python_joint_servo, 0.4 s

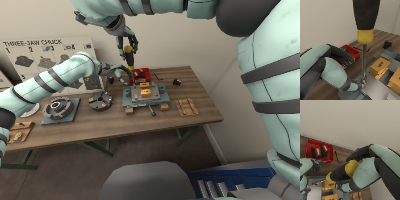R joints 131 22 -95 69 129 -114 142, 553 39 277, 0 0 -100, 81 -58 0, 47, tips 13 9 105, 20 69 105, 6 69 105. L joints 68 55 -50 99 95 -55 65, 561 64 139, -18 -59 -79, -96 29 0, 45, tips 12 -10 105, 20 -69 105, 5 -68 105. Torso joints 218. Base. Camera 155 -6 492, 59 -7 -80, -9 -100 2
right.servo_j([2.289, 0.391, -1.666, 1.200, 2.255, -1.985, 2.471])
right.gripper.move(0.047)
right.move_thumb(0.013, 0.009, 0.105)
right.move_index(0.020, 0.069, 0.105)
right.move_middle(0.006, 0.069, 0.105)
left.servo_j([1.180, 0.952, -0.870, 1.734, 1.655, -0.966, 1.126])
left.gripper.move(0.045)
left.move_thumb(0.012, -0.010, 0.105)
left.move_index(0.020, -0.069, 0.105)
left.move_middle(0.005, -0.068, 0.105)
torso.move(0.218)
base.move(0.000, 0.000, 0.000)

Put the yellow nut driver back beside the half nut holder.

right.gripper.move(0.036)
right.move_thumb(0.013, 0.015, 0.105)
right.move_index(0.020, 0.064, 0.105)
right.move_middle(0.006, 0.065, 0.105)
left.gripper.move(0.046)
left.move_thumb(0.013, -0.011, 0.105)
